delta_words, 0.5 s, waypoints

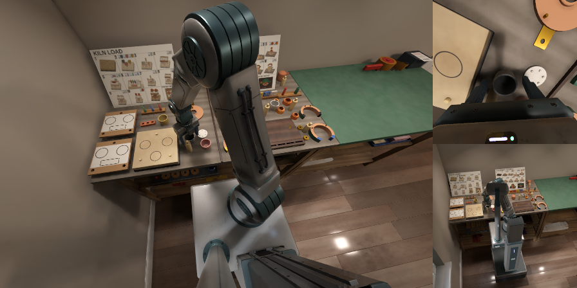R -136 616 410, 1 100 -1, 77 0 64, 76. Base. Camera 1493, 0 86 52, 100 0 0

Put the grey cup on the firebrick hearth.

R right 1 down 7 near 1 tipaway 0 close 29 B500500500
